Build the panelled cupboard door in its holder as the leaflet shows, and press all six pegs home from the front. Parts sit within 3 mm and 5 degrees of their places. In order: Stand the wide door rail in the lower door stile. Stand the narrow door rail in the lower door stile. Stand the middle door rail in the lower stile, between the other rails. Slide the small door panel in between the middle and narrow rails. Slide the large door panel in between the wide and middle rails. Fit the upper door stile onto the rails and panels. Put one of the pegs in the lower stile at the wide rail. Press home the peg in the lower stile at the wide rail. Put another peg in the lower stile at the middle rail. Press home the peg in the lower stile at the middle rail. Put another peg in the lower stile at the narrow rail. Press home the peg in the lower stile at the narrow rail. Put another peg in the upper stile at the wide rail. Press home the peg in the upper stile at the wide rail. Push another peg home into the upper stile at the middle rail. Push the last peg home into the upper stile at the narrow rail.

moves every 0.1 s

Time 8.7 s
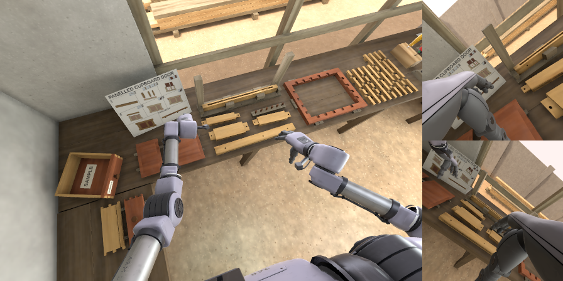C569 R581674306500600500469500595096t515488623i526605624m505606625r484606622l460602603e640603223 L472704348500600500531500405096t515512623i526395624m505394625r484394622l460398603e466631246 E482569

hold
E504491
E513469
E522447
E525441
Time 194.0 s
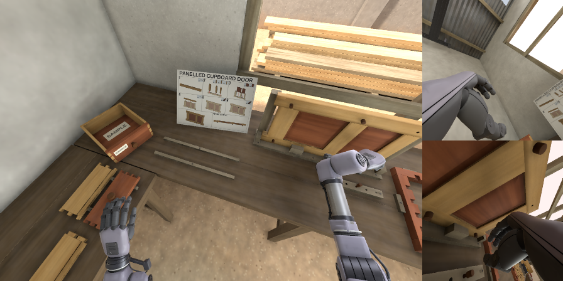C555 R657658325552584483571469563024t514527624i522567626m505566625r489540566l473538559e597639239 L432646287496517598501598483062t515492624i524415625m505414625r486414622l464414609e451648160 E497554

R516534480469484504500
R513531483475487504500
R507528489485492503500
R503525495494496502500
R500520499
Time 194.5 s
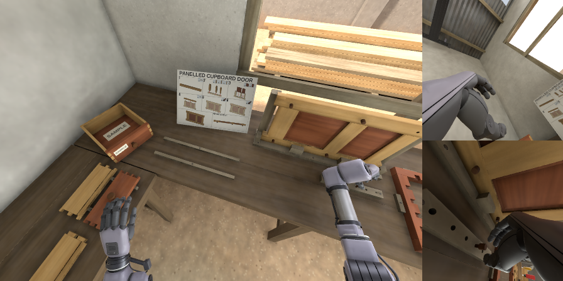C555 R663674316552577463558500582024t514527624i522567626m505566625r489540566l473538559e599638237 L432646287496517598501598483062t515492624i524415625m505414625r486414622l464414609e451648160 E497554

R500514500500499500500
R500507500
hold
hold
R501500502
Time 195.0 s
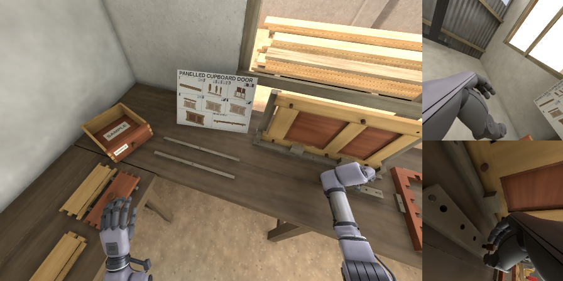C555 R663678316553577463557501582024t514527624i522567626m505566625r489540566l473538559e598639237 L432646287496517598501598483062t515492624i524415625m505414625r486414622l464414609e451648160 E497554

hold
R501499502
hold
R500500500
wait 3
Rt501504500i500495500m500497500
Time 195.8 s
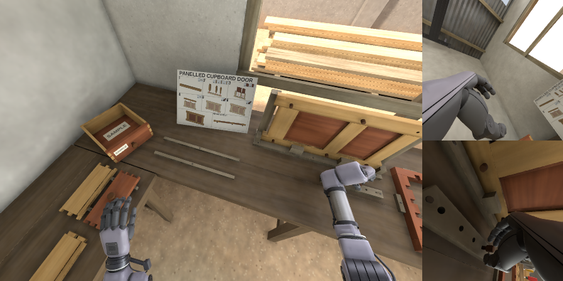C555 R663677317553577463557500582024t514527624i522567626m505566625r489540566l473538559e598639238 L432646287496517598501598483062t515492624i524415625m505414625r486414622l464414609e451648160 E497554

Rt501505500i499493500m500495500
Rt500505500i499493500m500495500
Rt500505500i499493499m500495500
Rt500504500i499493499m500495500
Rt500500499i500498500m500495500
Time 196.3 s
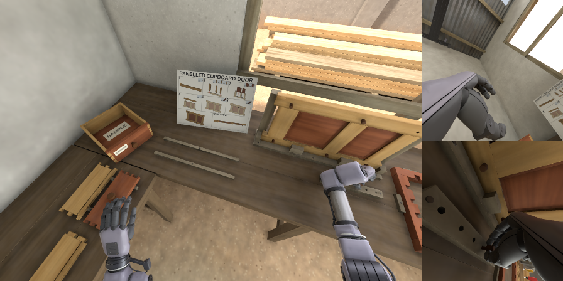C555 R663677317553577463557500582010t515533625i521558626m505558625r489540566l473538559e598639238 L432646287496517598501598483062t515492624i524415625m505414625r486414622l464414609e451648160 E497554

Rm500495500
Rm500495500
Rm500494500
Rt501505500i500495499m500499499
Rt501510498i499493498m500498498r500501498l500500498
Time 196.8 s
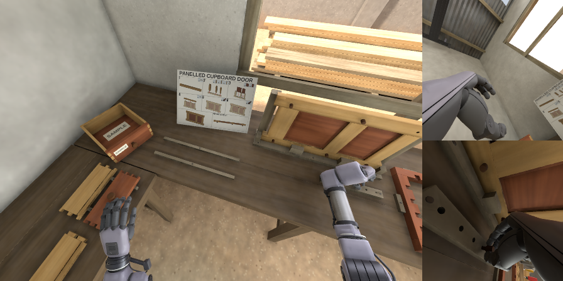C555 R663677317553577463557500582008t515532624i521557626m505554626r489540566l473538559e598639238 L432646287496517598501598483062t515492624i524415625m505414625r486414622l464414609e451648160 E497554

Rr500500497
R500498500t501511497i499492498m500496498r500500497l500500497
R500494500r500500497
R501487500i499492497r500500497l500500498
R501481499r500500497l500500498
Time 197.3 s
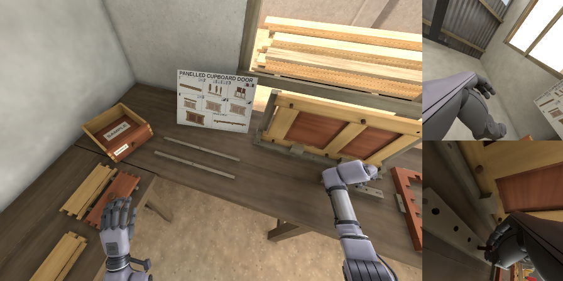C555 R663674317553577463557500582007t515533624i521557626m505554625r489540561l473538556e599638238 L432646287496517598501598483062t515492624i524415625m505414625r486414622l464414609e451648160 E497554

R502475501504503499500m500496498r500500497l500500498
R506469503512508498500t501511497r500501497l500501498
R510463506522514497500i499492497l500501498
R514460508530518496500r500501498l500501498
R516459508536519495500t502512496i499491497m500495497r500501498l500501498
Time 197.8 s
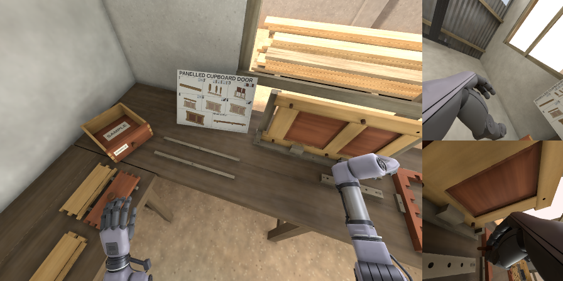C555 R668655320551584481572470562007t514533624i521557626m505554625r488541557l473539552e604636236 L432646287496517598501598483062t515492624i524415625m505414625r486414622l464414609e451648160 E497554

R516457508540519495500t502514496r500501499
R515458507541516496500r500502499l500501499
R514458507541514497500t502513496m500495498
R513459506541512498500
R512462506538509499500
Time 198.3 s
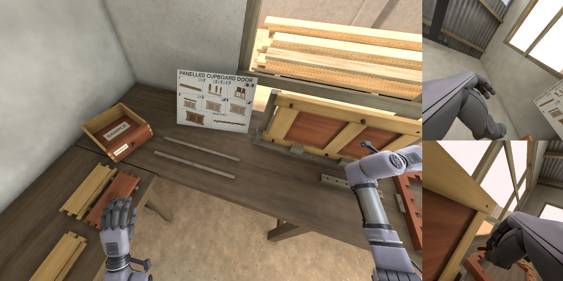C555 R676633326557577530580440505006t514534624i521557626m505554625r488543556l472540551e611632233 L432646287496517598501598483062t515492624i524415625m505414625r486414622l464414609e451648160 E497554

R510466505535506499500
R507471505531504500500
R506476504526502500500
R505480504521501501500
R504485504517500501500
